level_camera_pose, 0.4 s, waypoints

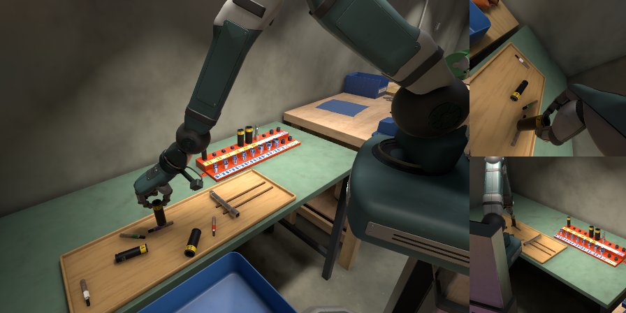R -220 434 524, -8 95 30, -97 0 -25, 11, tips 15 28 124, 16 64 125, 7 45 63. Base. Camera 554, -1 49 87, 100 3 0
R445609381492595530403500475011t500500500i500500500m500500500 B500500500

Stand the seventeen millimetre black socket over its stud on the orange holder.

R458603418501595530400500504000t500511497i501489497
